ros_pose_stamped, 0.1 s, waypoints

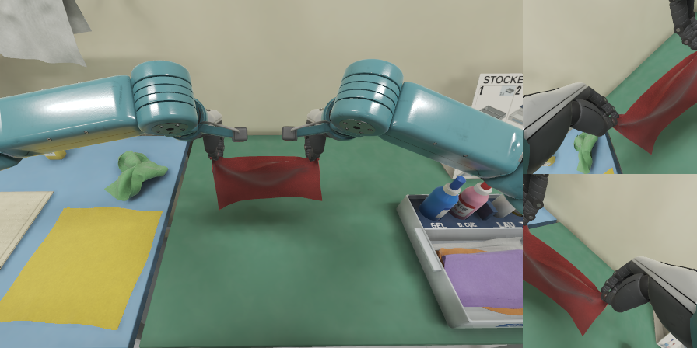R 491 -107 226, 1 0 -100, 100 -1 1, 0, tips 17 45 121, 22 56 125, 5 54 123. L 492 95 225, 1 -1 -100, -100 1 -1, 0, tips 15 -48 121, 23 -56 126, 4 -53 124. Base. Head 0 49. Camera 134 0 575, 66 0 -75, 0 -100 0
right_pose: {position: {x: 0.4911, y: -0.1070, z: 0.2259}, orientation: {x: 0.710, y: 0.704, z: 0.003, w: 0.001}}
right_gripper: {position: 0.0000}
right_thumb: {thumb_x: 0.0171, thumb_y: 0.0452, thumb_z: 0.1213}
right_index: {index_x: 0.0221, index_y: 0.0563, index_z: 0.1250}
right_middle: {middle_x: 0.0047, middle_y: 0.0539, middle_z: 0.1233}
left_pose: {position: {x: 0.4915, y: 0.0947, z: 0.2248}, orientation: {x: 0.703, y: -0.711, z: 0.004, w: 0.000}}
left_gripper: {position: 0.0000}
left_thumb: {thumb_x: 0.0152, thumb_y: -0.0481, thumb_z: 0.1212}
left_index: {index_x: 0.0229, index_y: -0.0556, index_z: 0.1256}
left_middle: {middle_x: 0.0044, middle_y: -0.0534, middle_z: 0.1243}
base: {forward: 0.0000, left: 0.0000, turn_left: 0.000}
head: {pan: -0.001, tilt: 0.851}

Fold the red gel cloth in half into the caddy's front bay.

right_pose: {position: {x: 0.4750, y: -0.1240, z: 0.2268}, orientation: {x: 0.702, y: 0.712, z: 0.000, w: 0.001}}
right_thumb: {thumb_x: 0.0185, thumb_y: 0.0682, thumb_z: 0.1091}
right_index: {index_x: 0.0200, index_y: 0.0353, index_z: 0.1148}
right_middle: {middle_x: 0.0049, middle_y: 0.0471, middle_z: 0.1198}
left_pose: {position: {x: 0.4745, y: 0.0777, z: 0.2268}, orientation: {x: 0.711, y: -0.703, z: -0.005, w: 0.002}}
left_thumb: {thumb_x: 0.0195, thumb_y: -0.0704, thumb_z: 0.1091}
left_index: {index_x: 0.0197, index_y: -0.0339, index_z: 0.1154}
left_middle: {middle_x: 0.0049, middle_y: -0.0444, middle_z: 0.1199}
base: {forward: 0.0000, left: 0.0002, turn_left: 0.000}
head: {pan: -0.003, tilt: 0.851}
